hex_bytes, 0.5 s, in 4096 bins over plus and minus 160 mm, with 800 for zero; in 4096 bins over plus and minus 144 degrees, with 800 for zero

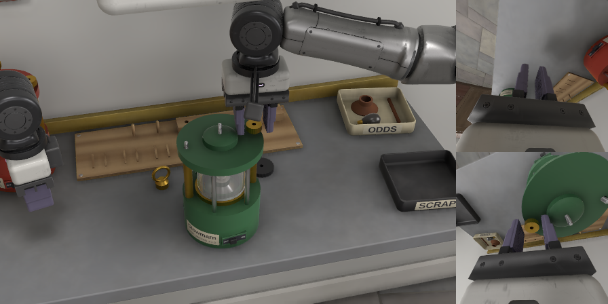R 38 583 754, 0 100 1, -99 0 -13, 35. L -295 655 661, 0 100 1, -41 -1 91, 16. Base. Camera 786, 0 65 76, 100 0 0

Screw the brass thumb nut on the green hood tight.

8088068047FE7FE49CA1F800800800800800800D32800800800
